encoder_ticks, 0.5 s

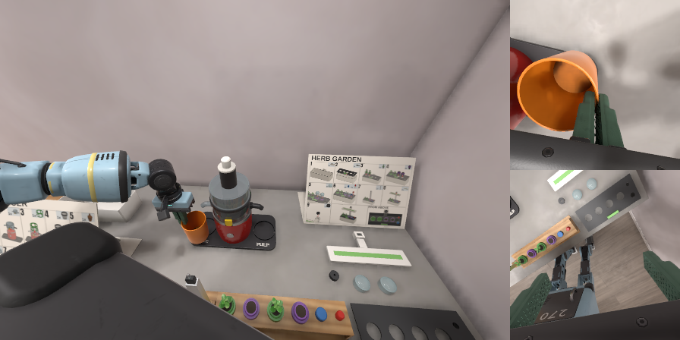R joints 0 140 47 101 -38 98 -137, 348 -256 1345, 0 0 -100, 0 -100 0, 110. L joints 107 79 -114 114 83 -69 -124, 369 416 909, 0 -4 -100, -34 94 -4, 4. Torso joints 489. Base. Head 23 38. Camera 131 34 1425, 72 31 -61, 40 -92 0
2046,3643,2588,3195,1620,3165,490,110,3266,2948,756,3351,2996,1261,636,4,489,0,0,2048,2315,2480

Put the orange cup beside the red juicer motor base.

2053,3642,2590,3194,1622,3169,492,110,3299,2872,723,3218,3055,1285,566,0,487,0,0,2048,2314,2480
